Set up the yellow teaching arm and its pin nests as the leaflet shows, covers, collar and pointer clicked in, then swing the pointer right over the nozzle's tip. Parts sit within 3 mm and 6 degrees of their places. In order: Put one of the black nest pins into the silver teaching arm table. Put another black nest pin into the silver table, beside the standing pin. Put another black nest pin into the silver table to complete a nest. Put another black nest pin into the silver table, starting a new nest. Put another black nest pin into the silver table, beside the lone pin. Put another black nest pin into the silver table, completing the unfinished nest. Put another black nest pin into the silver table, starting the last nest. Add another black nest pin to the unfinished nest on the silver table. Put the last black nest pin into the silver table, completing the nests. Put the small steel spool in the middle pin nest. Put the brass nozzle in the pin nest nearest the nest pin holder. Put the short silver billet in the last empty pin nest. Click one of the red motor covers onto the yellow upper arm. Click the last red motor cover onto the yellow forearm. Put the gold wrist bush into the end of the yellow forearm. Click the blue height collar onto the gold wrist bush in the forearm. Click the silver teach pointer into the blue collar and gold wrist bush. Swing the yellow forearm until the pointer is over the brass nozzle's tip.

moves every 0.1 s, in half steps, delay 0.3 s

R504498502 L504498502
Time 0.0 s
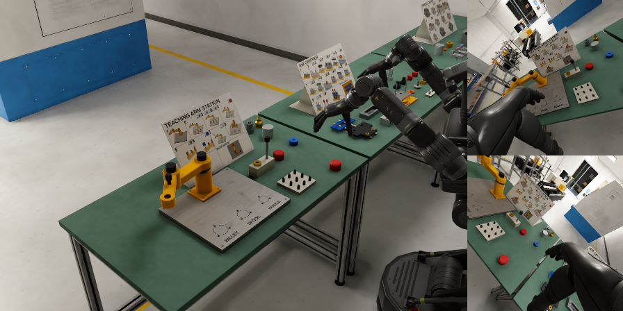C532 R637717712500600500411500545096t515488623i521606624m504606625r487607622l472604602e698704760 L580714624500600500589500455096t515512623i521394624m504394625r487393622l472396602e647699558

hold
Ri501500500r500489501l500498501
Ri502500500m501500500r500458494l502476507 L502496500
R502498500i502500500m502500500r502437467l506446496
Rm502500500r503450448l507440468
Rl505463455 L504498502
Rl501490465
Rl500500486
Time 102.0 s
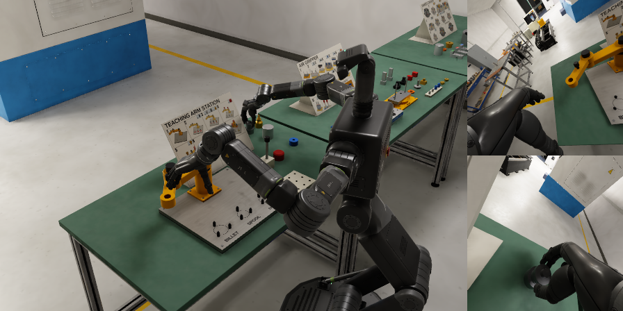C532 R509795792500600500441500581038t515518624i524572625m506572626r490540566l478540559e594726742 L458713543500600500591500459096t515512623i521394624m504394625r487393622l472396602e536699490

Rt502530491i499484496m500485495r500500497l501501498
Rr500500497l500500498
R502496500r500500497l500500498
R500488500
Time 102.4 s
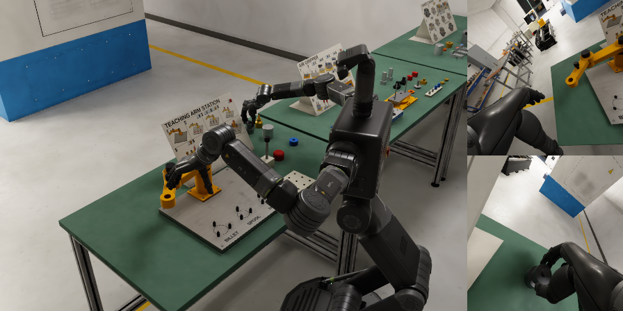C532 R509795791500600500441500581034t515521624i523571625m505571625r490540562l479540556e594726742 L458713543500600500591500459096t515512623i521394624m504394625r487393622l472396602e536699490

R500474500r500501497l500501498
R500446500
R500418498
R500390494502498502500t503531490i497485496r500501498l500501498
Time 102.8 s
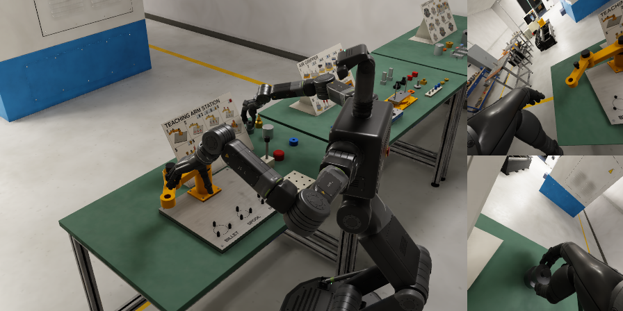C532 R509795792500600499441501581034t515521624i525570625m506571625r490540559l479540554e594726742 L458713544500600500591500459096t515512623i521394624m504394625r487393622l472396602e536699490

R502378490502496500500
R500372484500492500500
R500378478498492500500t504530490r499502499
R497380468500490500500
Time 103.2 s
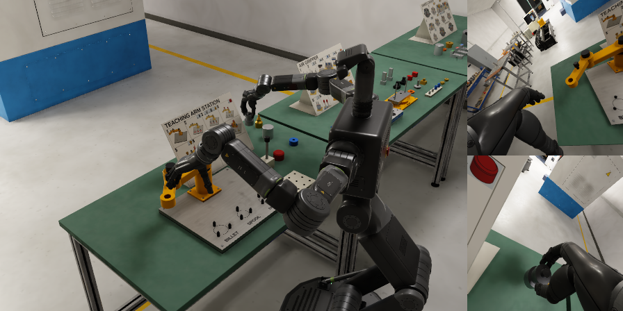C532 R509779791500600500441499580034t515521624i524570625m506571625r490542557l478541552e596721743 L458713544500600500591500459096t515512623i521394624m504394625r487393622l472396602e536699490

R499386456500490500500
R499410436500488500500e512464504
R497440418500488500500e514472502
R494476400500486500500
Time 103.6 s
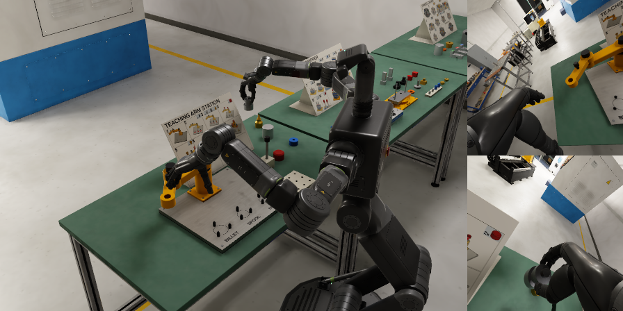C532 R508756787500600501436500577034t516521624i524571625m506571625r490543556l478542551e600712744 L458713544500600500591500459096t515512623i521394624m504394625r487393622l472396602e536699490

R494500392500486500500
R494520386498484500500
R494524384498484500500
R494522384498484500500
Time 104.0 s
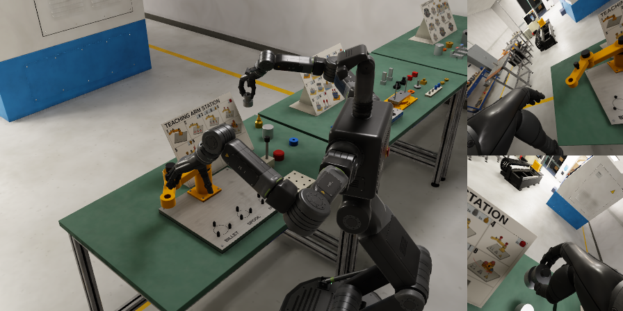C532 R507747770499600501430499571034t516522624i524571625m506571625r490543556l478542551e603707745 L458713544500600500591500459096t515512623i521394624m504394625r487393622l472396602e536698490

R494520384500482500500
R492520384500482500500
R492520382500482500500
R494522386498482498500
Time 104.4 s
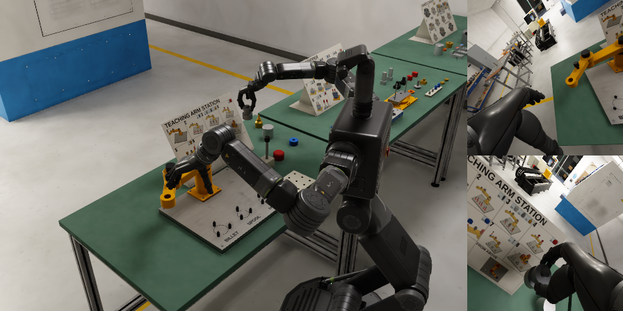C532 R506753748500600500422499563034t516521624i524571625m506571625r490543556l478542551e604709745 L458713544500600500591500459096t515512623i521394624m504394625r487393622l472396602e536699490

R494522386498482498500e462500491
R494522386498482500500e458502489
R494520384500482502500e448504483
R496524384500482500500e444510481
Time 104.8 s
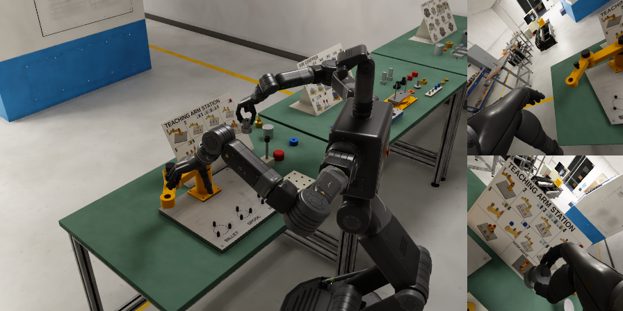C532 R504758725500600500415500553034t516522624i524571625m506571625r490543556l478542551e599711744 L458713543500600500591500459096t515512623i521394624m504394625r487393622l472396602e536699490

R494520386500482500500e440508477
R494522386498482500500t501530491e432510469
R494520386498484500500e429510465
R496522386500484500500e425514457
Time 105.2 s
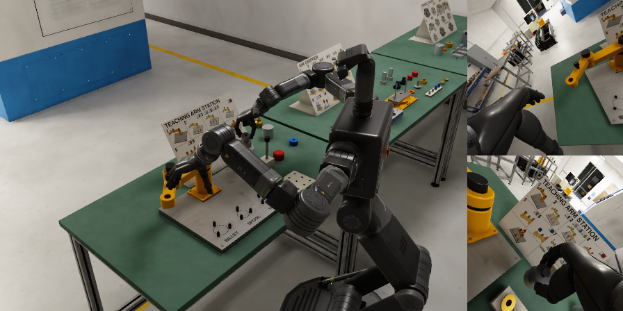C532 R502764702500600500409500542034t516522624i524571625m506571625r490543556l478542551e589712741 L458714543500600500591500459096t515512623i521394624m504394625r487393622l472396602e536698490

R494520386500486500500e425514453
R494522386500486500500e425514447
R494524386498486500500
R494520388498488502500
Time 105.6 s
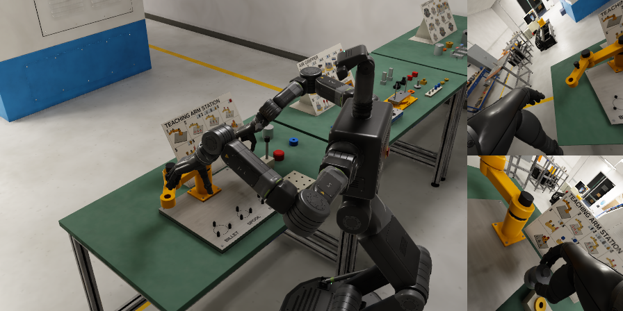C532 R501769679500600500405500532034t515521624i524570625m506571625r490543556l478542551e575714735 L458713543500600500591500459096t515512623i521394624m504394625r487393622l472396602e536699490

R496520386500488500500
R496522384500490500500
R494522386500492500500
R494522386498494502500
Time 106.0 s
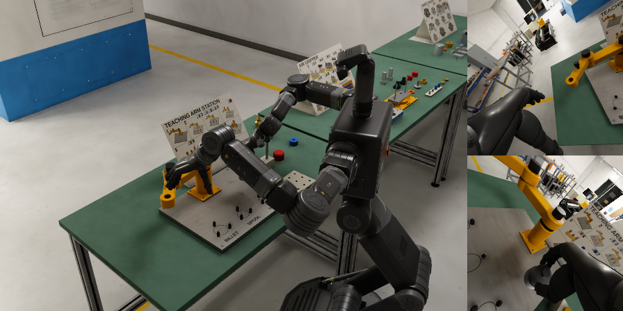C532 R499774656500600500403500523034t515521624i524570625m506571625r490543556l478542551e561718724 L458714543500600500591500459096t515512623i521394624m504394625r487393622l472396602e536698490

R496518392500494502500t504530490
R499514410
R499508434500496500500
R499504462
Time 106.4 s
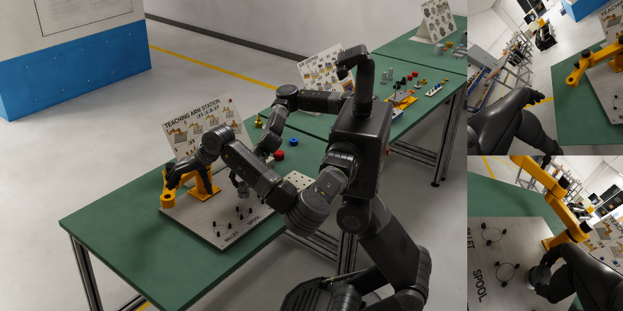C532 R497780633500600500402500518034t515521624i524570625m506571625r490543556l478542551e548722707 L458714543500600500591500459096t515512623i521394624m504394625r487393622l472396602e536698490

R502498484
R502496496
hold
hold
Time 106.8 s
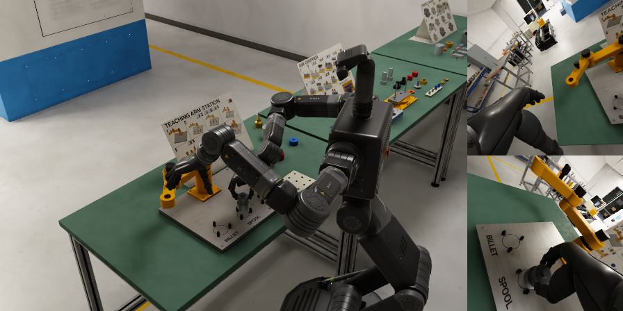C532 R497783621500600500401500516034t516521624i524571625m506571625r490543556l478542551e542724695 L458714543500600500591500459096t515512623i521394624m504394625r487393622l472396602e536698490

hold
hold
R502492502
R504492502
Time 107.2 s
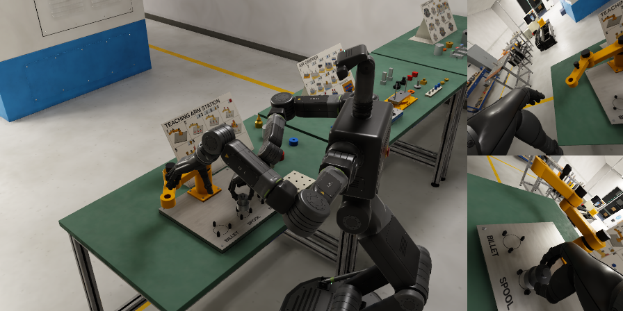C532 R497783621500600500401500516034t516521624i524571625m506571625r490543556l478542551e542725694 L458714543500600500591500459096t515512623i521394624m504394625r487393622l472396602e536698490

hold
hold
hold
R502494500
R502498496
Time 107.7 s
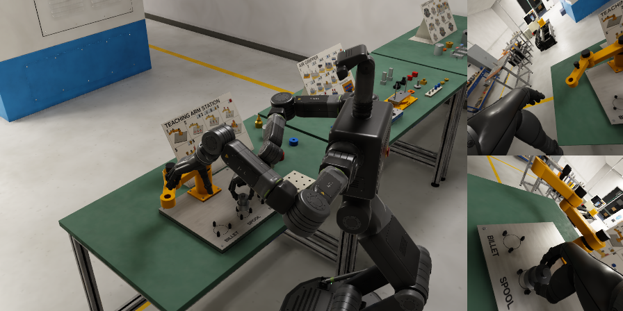C532 R497783621500600500401500516034t516521624i524571625m506571625r490543556l478542551e542724694 L458714543500600500591500459096t515512623i521394624m504394625r487393622l472396602e536698490

R502502494
R502504496t501530491
R502504498
R504506500
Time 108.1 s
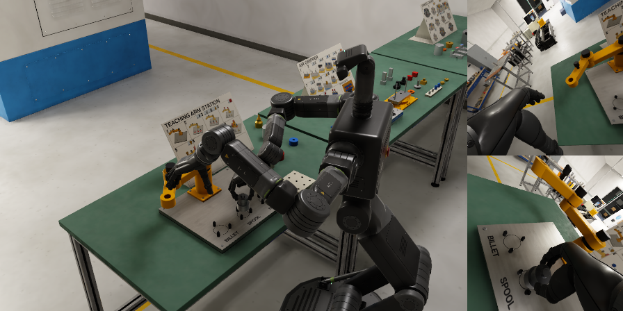C532 R497783620500600500401500516034t516521624i524571625m506571625r490543556l478542551e542725694 L458714543500600500591500459096t515512623i521394624m504394625r487393622l472396602e536698490

R504508500
R504508502
R502506502
R502506502
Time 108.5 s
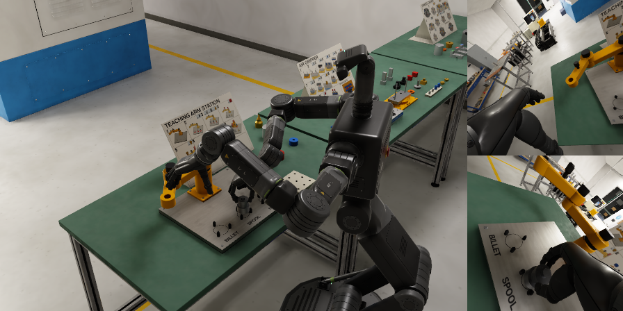C532 R497785620500600500401500516034t515521624i524570625m506571625r490543556l478542551e542726693 L458714543500600500591500459096t515512623i521394624m504394625r487393622l472396602e536698490

R502506502
R502506500
R502506500
R502506500t504530490
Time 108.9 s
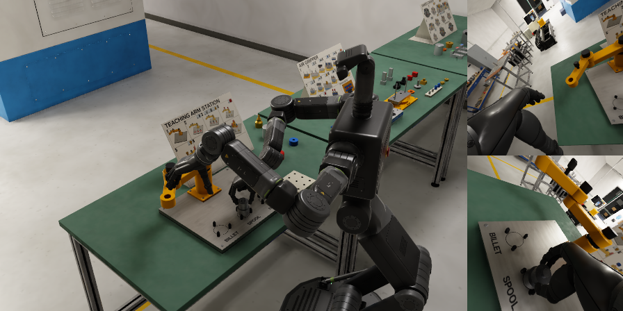C532 R497788620500600500401500516034t515521624i524570625m506571625r490543556l478542551e542727693 L458714543500600500591500459096t515512623i521394624m504394625r487393622l472396602e536698490

hold
hold
Rt503526493i499487497m499487496
R502502502t501511498i500494499m500494498
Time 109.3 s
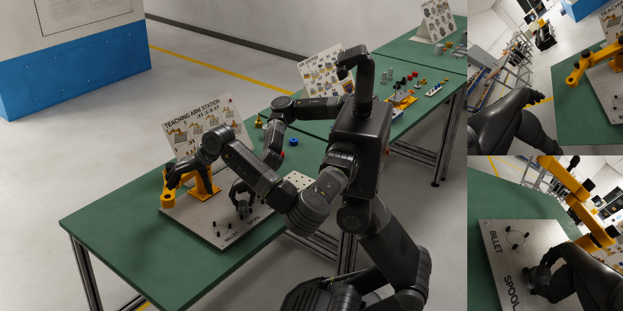C532 R497790620500600500401500516034t515521624i524570625m506571625r490543556l478542551e542728692 L458714543500600500591500459096t515512623i521394624m504394625r487393622l472396602e536698490

Rt500499500i499500500m501500500
Rt500499500i499501500m500501500
Rt500499500i499502500m500502500
R504500502t500499500i500502500m500502500
R502492502t500496500i500504500m500504500
R502480502t500493500i500508500m500508500r500499502l500499501
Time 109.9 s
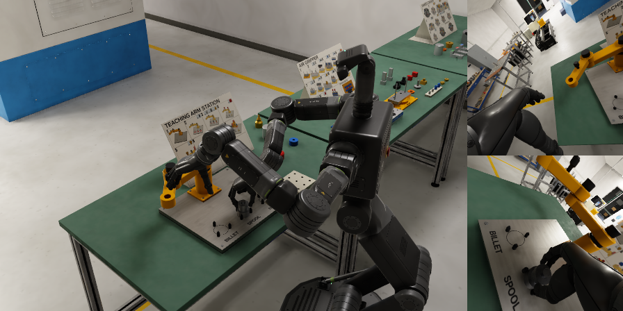C532 R497790620500600500401500516038t515519624i524572626m506572626r490543556l478542551e542728692 L458714543500600500591500459096t515512623i521394624m504394625r487393622l472396602e536698490

R502466500t500495500m500506500r500498506l501498505
R502454502i500504500r500498504l500498504e498482502
R502434514500502500500r500498506l500500504e500472512
R504420530r500499505l500499504
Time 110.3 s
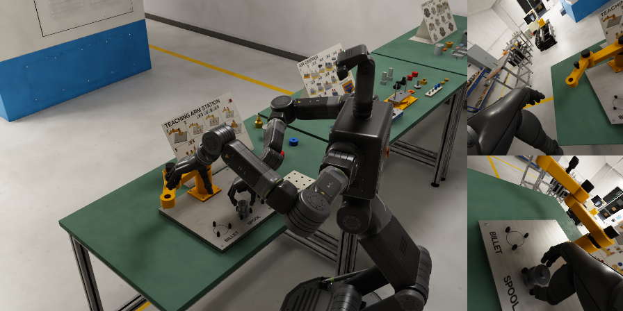C532 R497788620500600500401500516050t515514624i524579626m506579626r490543557l478541552e542728692 L458714543500600500591500459096t515512623i521394624m504394625r487393622l472396602e536698490

R509424560500504500500l501499504
R513440588500506500500
R516462612500510500500r500500501
R518480620500510500500
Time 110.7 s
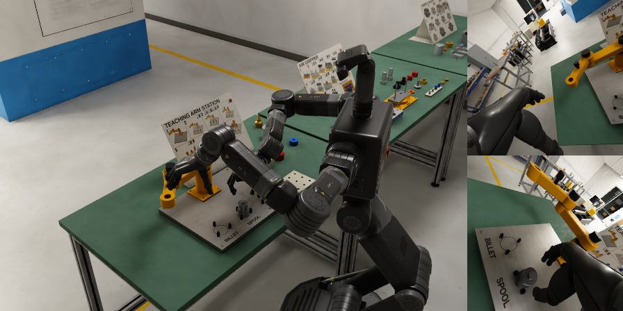C532 R497775623500600500401500516053t515513624i524581626m506580626r490540564l478539558e542722695 L458714543500600500591500459096t515512623i521394624m504394625r487393622l472396602e536698490

R518492622500512500500
R518494622500514500500
R518494622500516500500
R518494620500516498500
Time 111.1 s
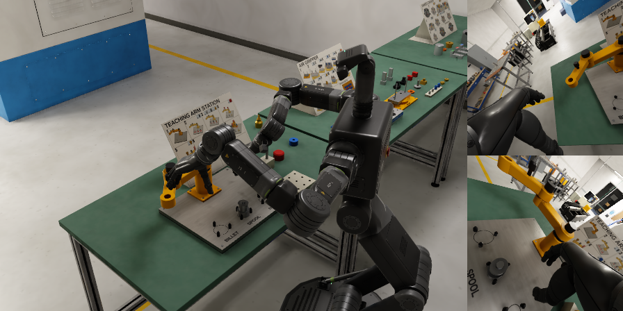C532 R500769644500600500403500522053t515513624i524581626m506580626r490540566l479539559e551716712 L458713543500600500591500459096t515512623i521394624m504394625r487393622l472396602e536698490

R518494624502518498500
R518494624500520500500
R518496620500520500500
R518496622500522500500
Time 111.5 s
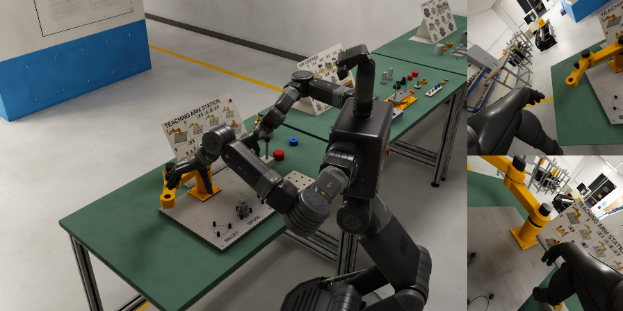C532 R503768668500600500406500533053t515513624i524581626m506580626r490540566l479539559e565715728 L458714543500600500591500459096t515512623i521394624m504394625r487393622l472396602e536698490

R516494622500522500500
R516494624500522500500
R518494622500522500500
R518494622502524500500
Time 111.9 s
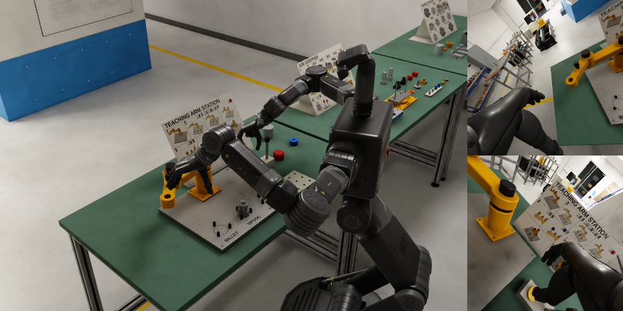C532 R507767692500600500411500546053t515513624i524581626m506580626r490540566l479539559e582714738 L458713543500600500591500459096t515512623i521394624m504394625r487393622l472396602e536698490

R518494624502524500500
R518496624500524500500
R518496624500522500500
R518496622500522500500
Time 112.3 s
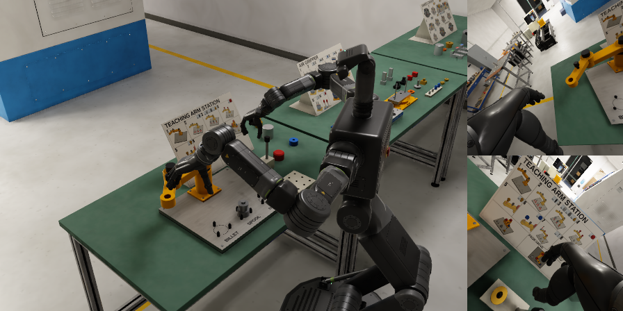C532 R510766716500600500419500559053t515513624i524581626m506580626r490540566l479539559e596714744 L458713543500600500591500459096t515512623i521394624m504394625r487393622l472396602e536699490

R518494622502522500500
R518494622500522500500
R516494622500522500500
R516494622500520502500
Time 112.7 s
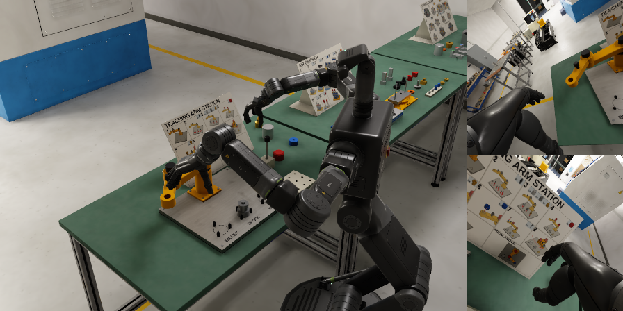C532 R513766740500600500429500571053t515513624i524581626m506580626r490540566l479539559e606714746 L458713543500600500591500459096t515512623i521394624m504394625r487393622l472396602e536699490

R518496622502518502500
R518494622502518500500e502494500
R516494620502516500500e488492500
R516496618502516500500
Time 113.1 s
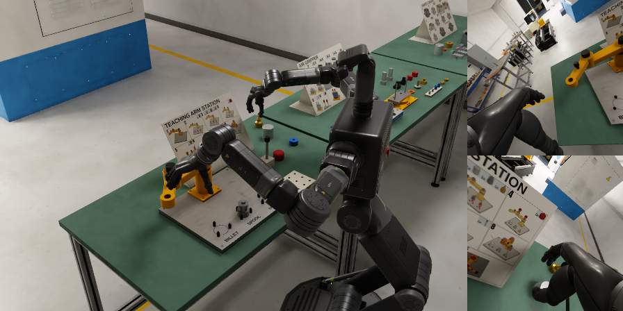C532 R517765764500600499440501580053t515513624i524581626m506580626r490540566l479539559e611714746 L458713543500600500591500459096t515512623i521394624m504394625r487393622l472396602e536699490

R516514614502514500500
R516534608500512502500
R511568586502510500500
R509588562502508500500
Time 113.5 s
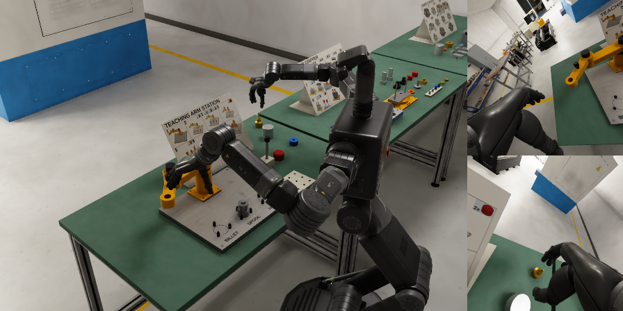C532 R520764788500600500449500586053t515513624i524581626m506580626r490540566l479539559e610713746 L458713543500600500591500459096t515512623i521394624m504394625r487393622l472396602e536699490

R503588532
R502570514502504502500
R500542500
R500520498
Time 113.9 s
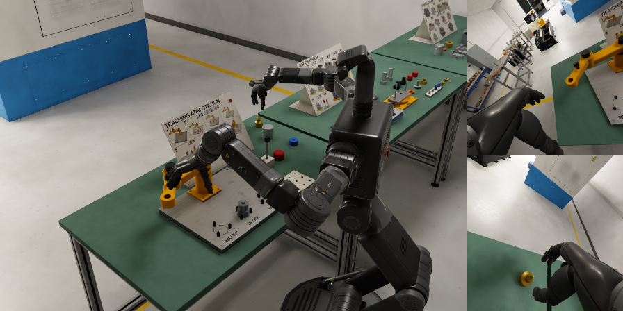C532 R522778804501600500455501589053t515513624i524581626m506580626r490540566l479539559e603718745 L458713544500600500591500459096t515512623i521394624m504394625r487393622l472396602e536699490

hold
hold
hold
R502498500
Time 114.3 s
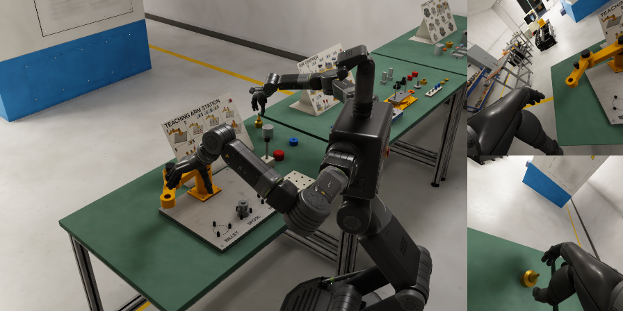C532 R522786805500600500456500590053t515513624i524581626m506580626r490540566l479539559e601722744 L458713543500600500591500459096t515512623i521394624m504394625r487393622l472396602e536699490

hold
R502502500t500505500i500495500m500494500
R500508502
R500518502t500505500i500495500m500494500
R500528500t500504500i500494500m500494500
R500534500t500504500i500494500m500494500
R500536500t500504500i500494500m500494500
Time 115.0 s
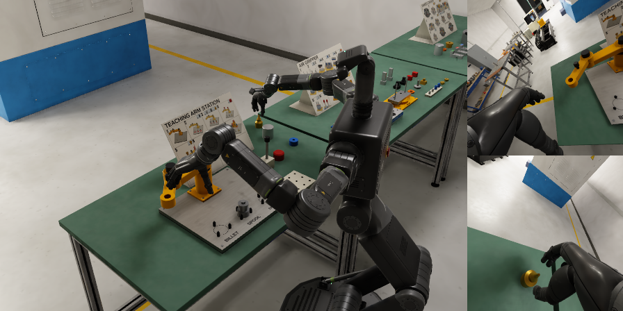C532 R522787805500600501456499590045t515516624i524577626m506576626r490540566l479539559e601722744 L458713543500600500591500459096t515512623i521394624m504394625r487393622l472396602e536699490

R500532500t500504500i500494500m500494500
R500524500t499504500i500494500m500494500
R502514500t499505500i500494500m500494500
Rt500505500i500494500m500494500
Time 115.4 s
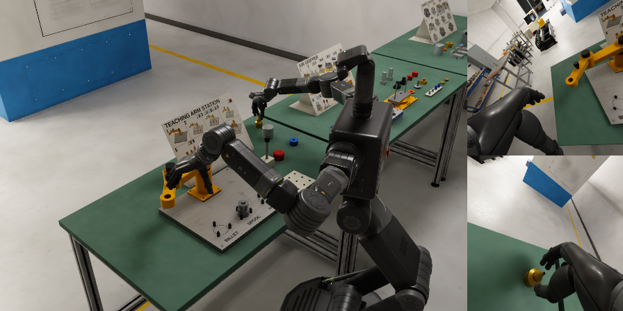C532 R522793805500600500456500590034t516521624i524570626m506569626r490540566l479539559e599725743 L458713543500600500591500459096t515512623i521394624m504394625r487393622l472396602e536699490

Rt500505500i500494500m500494500
Rt500505500i500494500m500499499
Rt500504499i499497499m500496498
Rt501509498i499495498m500494497r500500499l500501499
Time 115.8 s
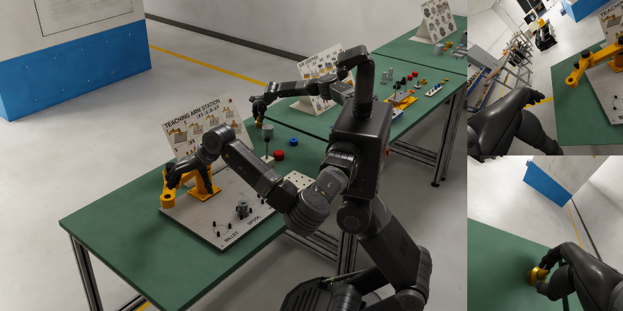C532 R522797805500600501456499590022t515526625i524563626m506562626r490540566l479539559e598727743 L458713543500600500591500459096t515512623i521394624m504394625r487393622l472396602e536699490

Rt501511497i499493497m500492497r500500497l501501498
Rt501512497l501500497
Rt501513497i499493498m499491497r500500497l501500498
Rt501514496i498492498r500500497l500500498
Rt501515496m499490497l500501498
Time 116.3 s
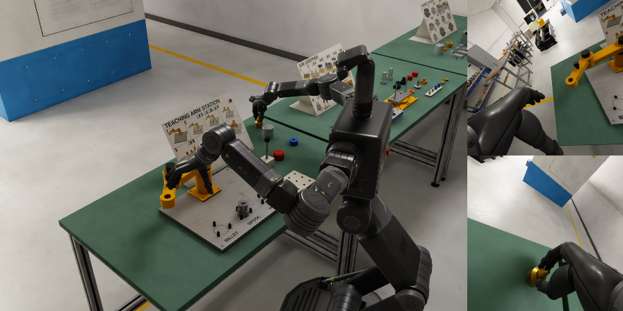C532 R522797805500600501456499590018t515528625i524560626m507561626r490540564l479539558e598727743 L458713543500600500591500459096t515512623i521394624m504394625r487393622l472396602e536699490

Rt502516495i498491497r500501498
R502494500t502518495m500490496r500501498l500501498
R502484500
R500462500498498500500t502520494i498490496m500489495r500501498l500501498
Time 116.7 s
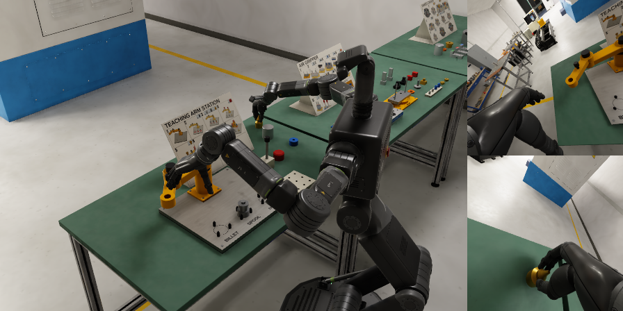C532 R522796805500600501456499590017t515528625i524560626m506561626r490540561l479540555e598727743 L458713543500600500591500459096t515512623i521394624m504394625r487393622l472396602e536699490

R498434498498494500500t502519494m499490496r500501498
R498408492500490500500t502521493i498489496m499489495r500501498l500501498
R496386484500484500500t503523492i498488496
R494378472500482500500t503524492m500488495r500501499
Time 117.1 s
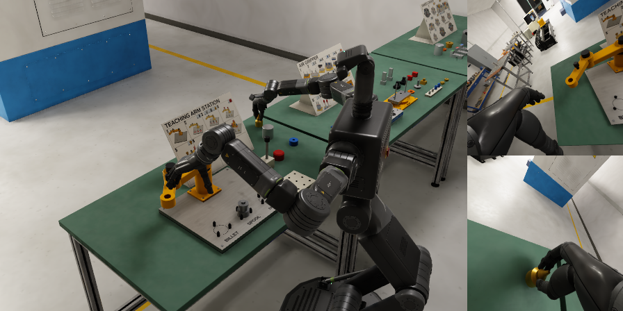C532 R522793805500600500455500590016t515528625i524559626m507560626r490541558l478541553e599726743 L458713544500600500591500459096t515512623i521394624m504394625r487393622l472396602e536699490

R485384456500478500500
R479410436500476500500i497487495m499488494r500501499
R471438416500472500500
R466470399498470500500
